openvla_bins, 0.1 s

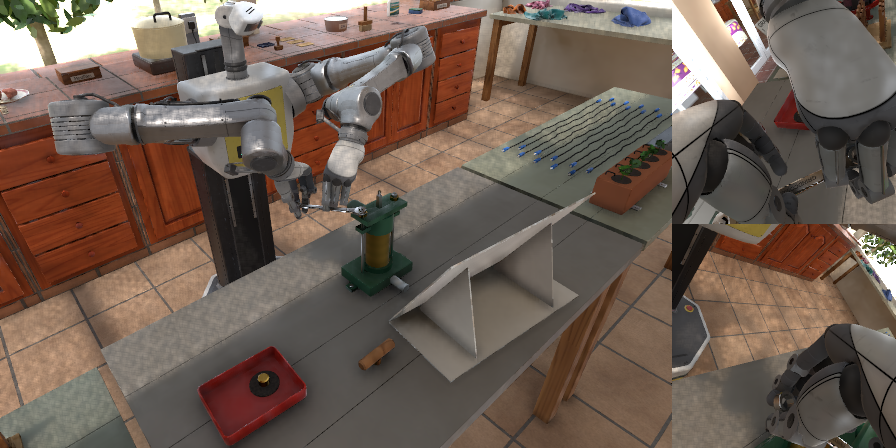R -85 -34 1041, 19 83 52, 26 -56 79, 5, tips 17 40 135, 26 61 135, 7 61 135, -11 43 71. L -15 -42 1018, -16 81 56, 19 -53 82, 9, tips 17 -32 122, 18 -69 124, 7 -47 80, -11 -43 71. Base. Camera 765, -3 -82 -57

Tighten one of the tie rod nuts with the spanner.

129 126 131 128 133 131 8 128 128 128 128 128 128 128 128 128 128 128 128 128 127 129 128 133 131 22 128 128 128 128 128 128 128 128 128 128 128 128 128 128 128
